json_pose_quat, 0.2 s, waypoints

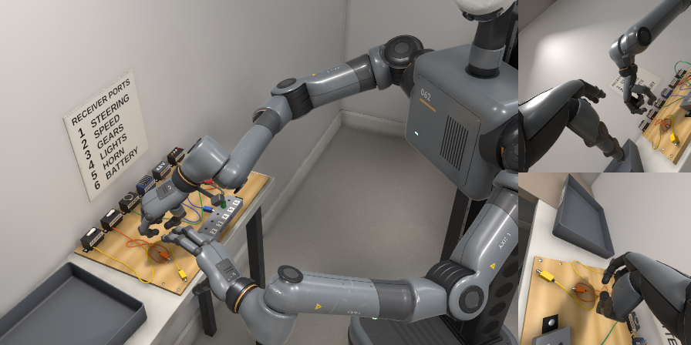R 763 -125 74, 10 -21 -97, 99 5 10, 4, tips 17 32 108, 25 62 109, 6 44 75, -13 40 67. L 741 67 151, 54 -68 -50, -3 58 -82, 96, tips 17 13 122, 29 -106 123, 6 -107 125, -18 -107 121. Camera 842 789 929, -26 -74 -62, -93 37 -5
{"right": {"position": [0.763, -0.125, 0.074], "rotation": [0.110, 0.688, 0.717, -0.039], "gripper": 0.004, "thumb": [0.017, 0.032, 0.108], "index": [0.025, 0.062, 0.109], "middle": [0.006, 0.044, 0.075], "ring": [-0.013, 0.040, 0.067]}, "left": {"position": [0.741, 0.067, 0.151], "rotation": [0.241, -0.142, 0.854, -0.438], "gripper": 0.096, "thumb": [0.017, 0.013, 0.122], "index": [0.029, -0.106, 0.123], "middle": [0.006, -0.107, 0.125], "ring": [-0.018, -0.107, 0.121]}}

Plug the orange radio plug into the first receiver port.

{"right": {"position": [0.781, -0.129, 0.041], "rotation": [0.035, 0.689, 0.724, -0.012], "gripper": 0.005, "thumb": [0.018, 0.031, 0.108], "index": [0.025, 0.061, 0.109]}}
